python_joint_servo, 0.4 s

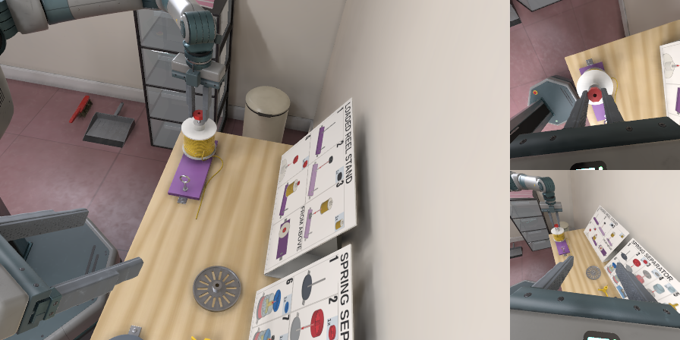R joints 50 73 3 103 -67 93 -16, 523 -452 1222, 53 62 -57, 76 -65 0, 100. L joints 92 32 -82 101 -87 98 141, 601 135 959, 0 0 -100, 95 -32 0, 31. Torso joints 637. Base. Camera 667 -726 1668, 9 68 -73, 99 -2 10
right.servo_j([0.878, 1.270, 0.045, 1.801, -1.174, 1.622, -0.282])
right.gripper.move(0.100)
left.servo_j([1.602, 0.552, -1.432, 1.763, -1.517, 1.718, 2.459])
left.gripper.move(0.031)
torso.move(0.637)
base.move(0.000, 0.000, 0.000)

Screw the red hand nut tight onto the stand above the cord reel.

left.servo_j([1.597, 0.553, -1.435, 1.766, -1.522, 1.714, 2.460])
left.gripper.move(0.000)
